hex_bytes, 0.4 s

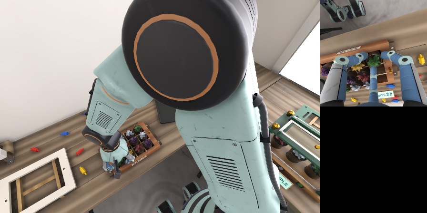R -159 607 211, 0 100 0, -98 0 19, 37, tips 0 -25 147, 24 14 146, -23 13 147. Base. Camera 657, 0 78 63, 100 0 0

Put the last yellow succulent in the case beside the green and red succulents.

7FF801768800800800B388007EE8017F97ED801800800800800800800
